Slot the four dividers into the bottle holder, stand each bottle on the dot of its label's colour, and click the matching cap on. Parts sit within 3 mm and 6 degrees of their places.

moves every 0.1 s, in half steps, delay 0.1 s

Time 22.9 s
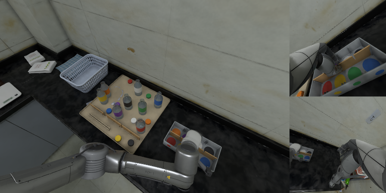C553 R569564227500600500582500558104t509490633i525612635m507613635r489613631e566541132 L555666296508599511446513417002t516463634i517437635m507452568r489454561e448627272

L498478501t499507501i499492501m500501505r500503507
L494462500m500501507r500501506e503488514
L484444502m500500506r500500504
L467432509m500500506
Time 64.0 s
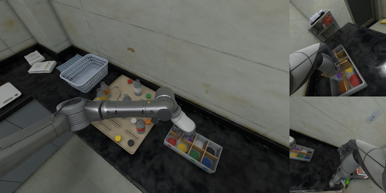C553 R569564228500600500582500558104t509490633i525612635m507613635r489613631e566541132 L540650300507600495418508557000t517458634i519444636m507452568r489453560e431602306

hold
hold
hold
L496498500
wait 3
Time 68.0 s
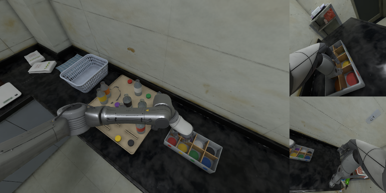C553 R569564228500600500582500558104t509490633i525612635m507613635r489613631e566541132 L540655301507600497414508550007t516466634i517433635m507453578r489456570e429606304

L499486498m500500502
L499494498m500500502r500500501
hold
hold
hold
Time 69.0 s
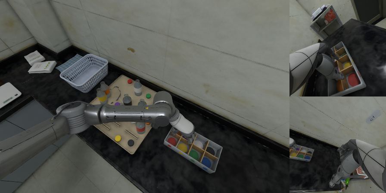C553 R569564228500600500582500558104t509490633i525612635m507613635r489613631e566541132 L540654300507600497414508550068t511497636i521399637m505426628r489456572e429605305

Lm502465507
Lm501483500
Li501499500
L497496499t501496501i501501500m500503500
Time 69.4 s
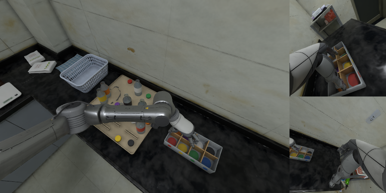C553 R569564228500600500582500558104t509490633i525612635m507613635r489613631e566541132 L540654301507600497414508550103t509510633i525388635m506388636r489456572e429605305

L498484501t501492501i500505501m500509500
L497470503500498500500t502490501i500507500m500511500
L492452518501490502500t502490500i500506499m500510500
L485444534501484502500t502490500m500510500
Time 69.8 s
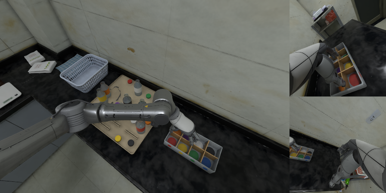C553 R569564228500600500582500558104t509490633i525612635m507613635r489613631e566541132 L539648302507600497412507547083t511499634i525398636m506400636r489456572e428603307

L480448547501476502500t502490500i500505499m500510500
L477460556501470502500t502490500i500507500m500511500
L478468558501466502500t502491500i500510500m500505500
L479476556501466504500t500497500i500510500m500505500
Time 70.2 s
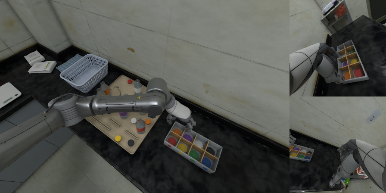C553 R569564228500600500582500558104t509490633i525612635m507613635r489613631e566541132 L535639314506600499404506528060t513486634i525407636m506413636r489456572e422599310

L478480554500466504500t500497500i500504500
L478482554500466504500i500504500
L475484557501466504500i500501500m500502500
L473484562501466504500t500492499i500505500m500505499r500500498
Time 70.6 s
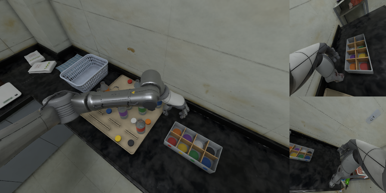C553 R569564228500600500582500558104t509490633i525612635m507613635r489613631e566541132 L530636327502600500400503502053t513484634i525413636m506416636r489456572e418598312

L472482571501468502500t500499500i500502500m501500500r500501500
L468480583501468502500r500500501
L465482591501472504500m500497500r500500501
L464482594501478502500t500502500
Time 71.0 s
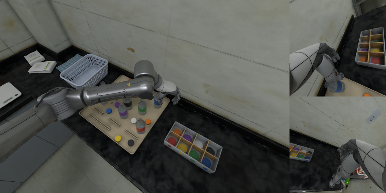C553 R569564228500600500582500558104t509490633i525612635m507613635r489613631e566541132 L524633344500600500402500479050t513482634i525415636m507416635r489457572e415595314

L467486584501486502500
L471492569
L480498549502498499500
L488502530502498499500
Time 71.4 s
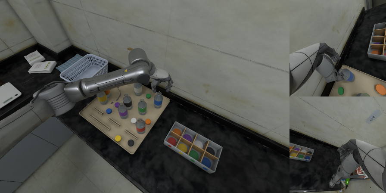C553 R569564228500600500582500558104t509490633i525612635m507613635r489613631e566541132 L518631360500600499404500473052t513483634i525415636m507415635r489457572e415591316

L494502511
hold
hold
hold
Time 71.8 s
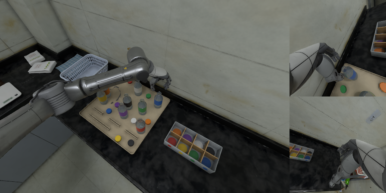C553 R569564228500600500582500558104t509490633i525612635m507613635r489613631e566541132 L517632362500600500404500472052t513483634i525415636m507415635r489457572e415591316

L499498498
L499500498t500498500i500502500m500502500
L499510498t501495500i500505500m500505500
L499524496i500505500
L499540496t501496500i500506500m500505500
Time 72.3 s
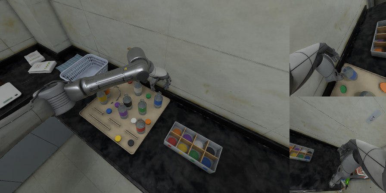C553 R569564228500600500582500558104t509490633i525612635m507613635r489613631e566541132 L517634362500600500404500472045t514480634i525419636m507419635r489457572e415592315

L499548498t501496500i500506500m500505500
L499544498i500506500m500505500
L499530496t501496500i500506500m500505500
L499512496t501496500i500506500m500505500
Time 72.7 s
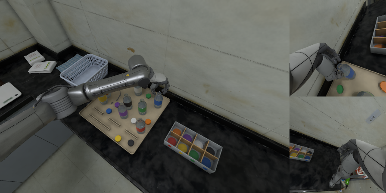C553 R569564228500600500582500558104t509490633i525612635m507613635r489613631e566541132 L517643362500600500404500472034t514476634i525426636m507425635r489457572e416596314

Lt501496500i500506500m500505500
Lt501496500i500506500m500505500
Lt501496500i500506499m500505500
Lt501496500i500506499m500505500
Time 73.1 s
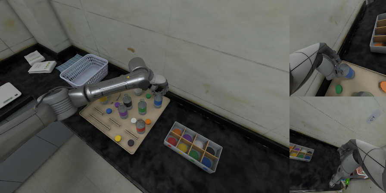C553 R569564228500600500582500558104t509490633i525612635m507613635r489613631e566541132 L517644362500600500404500472022t515471634i525433636m507431635r489457572e416596313

Lt500501500i500501500m500505500
Lt501494499i500503499m500502499r500500499
Lt502483495i499507497m500505497r500500497
Lt502479494i499508497m500506496r500500497
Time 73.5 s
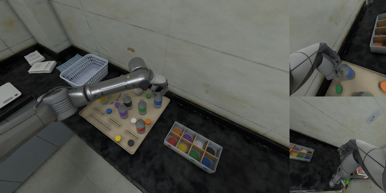C553 R569564228500600500582500558104t509490633i525612635m507613635r489613631e566541132 L517644362500600500404500472019t515470634i526436635m507434635r489457570e416596313

Lt502481495m500507497r500500497
Lt502482495i498510497m499509497r500500497
Lt502482495r500500497
Lt502482495m500509496r500500497
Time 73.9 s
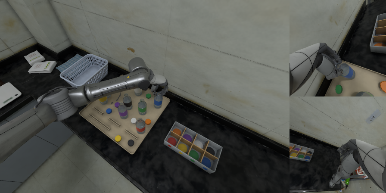C553 R569564228500600500582500558104t509490633i525612635m507613635r489613631e566541132 L517644362500600500404500472018t515469634i526435635m506434635r489457567e416596313

Lt502481495i498511497m500509496r500499497
Lt502480494i498511496r500499497
L500498496t502479494r500499497
Lt502479494
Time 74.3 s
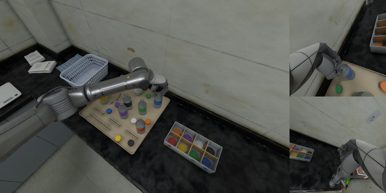C553 R569564228500600500582500558104t509490633i525612635m507613635r489613631e566541132 L517644362500600500404500472018t515469634i526436635m507434635r489456563e416596313

Lt502479493m500510496r500499498
Lt502478493i497511496
Lt502478493r500498499
L499490498t502477493i497512496
L499476496t502477492m499511495
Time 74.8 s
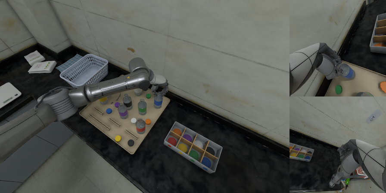C553 R569564228500600500582500558104t509490633i525612635m507613635r489613631e566541132 L517644362500600500404500472018t515469634i526436635m507434635r489454560e416596313

L503460490t502476492
L509446479t502476492i498513495
L523438461500502500500t502476492i498514495
L536442438t502475492m500512495e520484503
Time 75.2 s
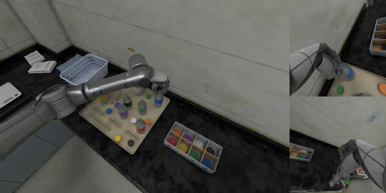C553 R569564228500600500582500558104t509490633i525612635m507613635r489613631e566541132 L519635359500600500404500472017t515469634i526436636m507434635r489453560e416593315

L546454421500502500500t502475492
L550466414500502500500t502475491
L551476411500504500500t503475491
L553480410t503475491
